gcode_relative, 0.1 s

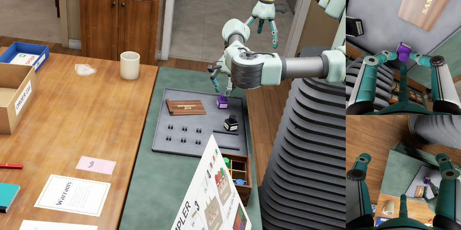R 380 -175 1021, 0 0 -100, 0 100 0, 142, tips 0 -82 147, 71 41 147, -71 41 147. L 457 52 878, -1 0 -100, 98 -20 -1, 33, tips 0 25 146, 21 -12 146, -21 -12 147. Base. Camera 394 1377 1635, 15 -81 -56, -96 -25 10

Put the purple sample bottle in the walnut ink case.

T2 G91 G1 X0.0 Y0.4 Z-1.4 A0.0 B0.0 C0.0 S33.5
